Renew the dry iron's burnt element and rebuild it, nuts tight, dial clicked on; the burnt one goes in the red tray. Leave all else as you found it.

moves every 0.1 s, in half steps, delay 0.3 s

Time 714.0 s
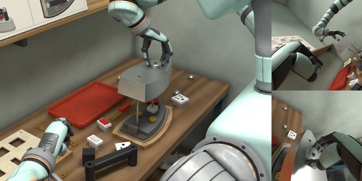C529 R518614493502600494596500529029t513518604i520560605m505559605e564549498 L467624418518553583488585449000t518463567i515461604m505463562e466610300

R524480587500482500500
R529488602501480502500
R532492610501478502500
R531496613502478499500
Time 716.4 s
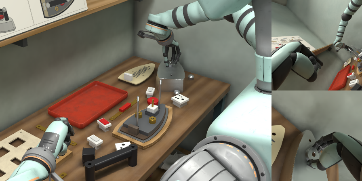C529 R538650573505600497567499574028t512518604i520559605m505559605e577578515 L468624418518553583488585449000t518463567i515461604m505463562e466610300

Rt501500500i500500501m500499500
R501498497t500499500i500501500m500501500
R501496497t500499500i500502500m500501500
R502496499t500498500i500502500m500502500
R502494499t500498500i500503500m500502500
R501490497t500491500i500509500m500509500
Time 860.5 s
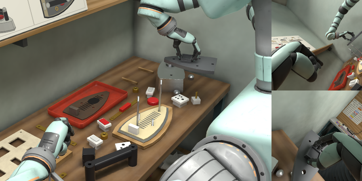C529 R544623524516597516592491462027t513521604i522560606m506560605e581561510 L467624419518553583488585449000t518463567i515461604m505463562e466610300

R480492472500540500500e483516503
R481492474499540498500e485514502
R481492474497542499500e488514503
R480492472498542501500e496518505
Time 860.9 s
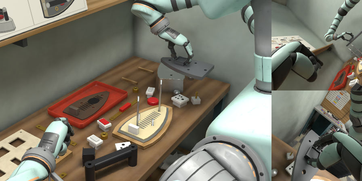C529 R539623518520597510575491435027t513521604i521560606m506560605e579564511 L467624419518553583488585449000t518463567i515461604m505463562e466610300

R480492472500540500500
R481492474500540500500t502534485i497475491m499487494
R482490476498538501500
R485492476498534501500
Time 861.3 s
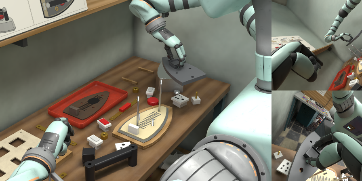C529 R534623513522597504551491415027t517520604i520560606m506559605e579569513 L467624419518553583488585448000t518463567i515461604m505463562e466610300

R489492479498528501500t501534485
R491492482498526501500
R489492483498524501500
R489490483498522501500t500534485
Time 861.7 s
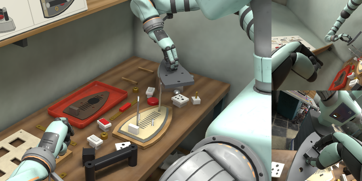C529 R530623508522597498527492404027t517520604i519560606m505559604e581573514 L467624419518553583488585449000t518463567i515461604m505463562e466610300

R489490483497524499500
R489492483497524499500
R492492484498524501500
R492492484498524501500
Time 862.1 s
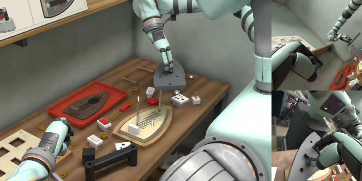C529 R527623505521598494509492401027t515520604i519560606m505559604e583575515 L467624419518553583488585449000t518463567i515461604m505463562e466610300

R490492485498522501500
R489490483498522501500
R489490483498524501500
R489490483498524501500
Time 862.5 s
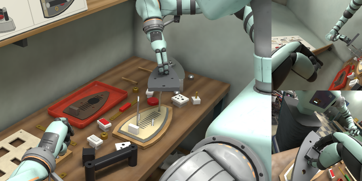C529 R524623502520597490490491401027t512521604i519560606m506560605e586576516 L467624419518553583488585449000t518463567i515461604m505463562e466610300

R490490485498524501500
R492492484498524501500
R490492485498524501500
R489490483498522501500
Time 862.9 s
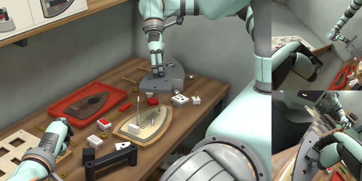C529 R521623498518597486473491404027t511521604i519560606m506560605e589577516 L467624419518553583488585449000t518463567i515461604m505463562e466610300

R489490483498522501500
R492492484499522503500
R496492490499514503500
hold
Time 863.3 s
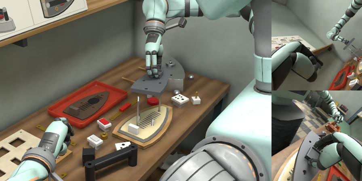C529 R519623495515597483457491410027t511521604i519560606m506560605e592577516 L467624419518553583488585449000t518463567i515461604m505463562e466610300

Rt506533486i498476491m499484494
R501490497498500501500
hold
R503492498
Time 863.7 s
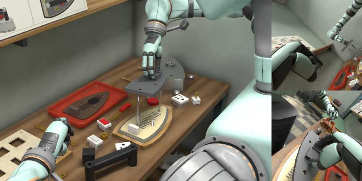C529 R518623494513598482449491414027t511521604i519560606m506560605e594577516 L467624419518553583488585449000t518463567i515461604m505463562e466610300

R503494498500504504500
R505496497503510508500
R505498497504512507500
R505498497504512507500
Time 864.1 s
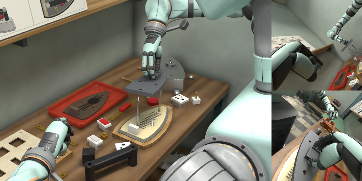C529 R518623494513598482449491415027t511520604i521559606m505560605e595577516 L467624419518553583488585449000t518463567i515461604m505463562e466610300

Rt507534486m499484493
R502492496499502503500
hold
hold
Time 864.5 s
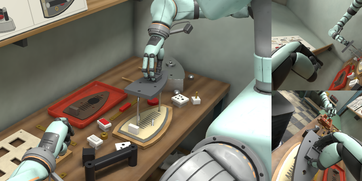C529 R518625494507599485442492419027t511520604i521559606m505560605e599577516 L467624419518553583488585449000t518463567i515461604m505463562e466610300

hold
hold
hold
R502490496
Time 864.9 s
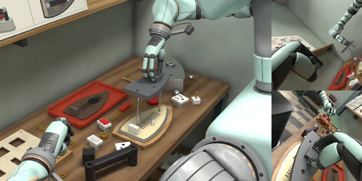C529 R518625493506599485442491419027t513520604i521559606m505559605e599577516 L467624419518553583488585449000t518463567i515461604m505463562e466610300

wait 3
R501490497500498504500
R501490497503494505500
R502490499503492505500
R501490497502494506500
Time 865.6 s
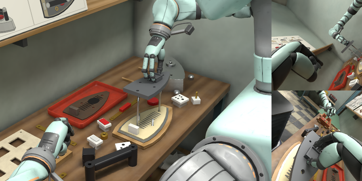C529 R518625493506599485442491419027t514520604i521559606m505559605e599577516 L467624419518553583488585449000t518463567i515461604m505463562e466610300

R501490497500496504500t503535485i496476491
hold
hold
R502500496499502503500
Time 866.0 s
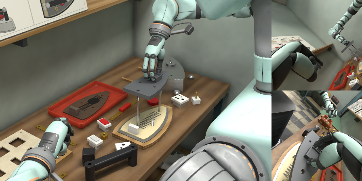C529 R518625493503599488446491416027t514520604i521559606m505559605e599577516 L467624419518553583488585449000t518463567i515461604m505463562e466610300

R504508495
R503510498501500502500
R503508498
hold
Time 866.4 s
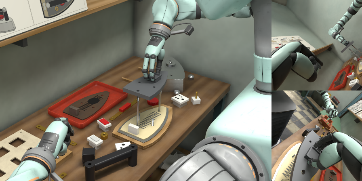C529 R518626493502599488446491416027t512520604i520559606m505559605e599577516 L467624419518553583488585449000t518463567i515461604m505463562e466610300

hold
R502490499
hold
R502494499
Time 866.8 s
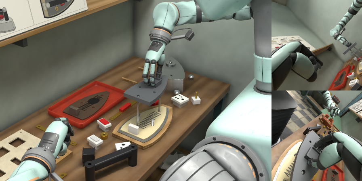C529 R518629493503599489446492416027t512520604i520559606m505559605e599578516 L467624419518553583488585449000t518463567i515461604m505463562e466610300

R503508498
R503522498497502499500
R503530498
R503528498
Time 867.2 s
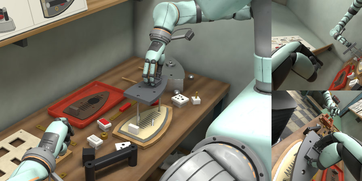C529 R518629493502599489446492416027t512520604i520559606m505559605e599579516 L467624419518553583488585449000t518463567i515461604m505463562e466610300

R503514498
hold
hold
hold
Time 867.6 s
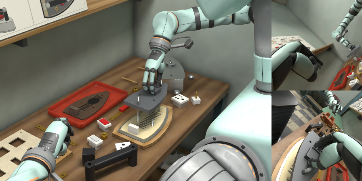C529 R518637493503599488445492417027t512520604i520559606m505559605e599581516 L467624419518553583488585448000t518463567i515461604m505463562e466610300

R501500497499500498500
R501512497
R502520499
R502524499498500501500
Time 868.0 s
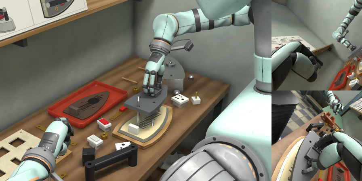C529 R518637493503599488445492417027t512520604i520559606m505559605e598582516 L467624419518553583488585449000t518463567i515461604m505463562e466610300

R504526500
R506528501
R504512500
hold
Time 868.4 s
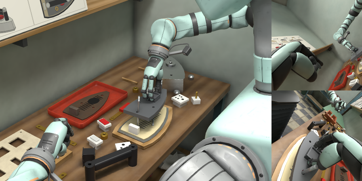C529 R518643493505599489446493416027t512519604i520559606m505559605e597584517 L467624418518553583488585449000t518463567i515461604m505463562e466610300

hold
R504498500501500509500
R504506500504500514500
R504516500503502512500
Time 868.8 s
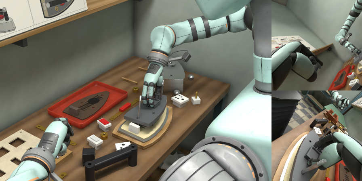C529 R518647493505599488446493416027t512520604i520559606m505559605e596585517 L467624419518553583488585449000t518463567i515461604m505463562e466610300

R504522500501502509500
R504522500
R504518500
R503512501
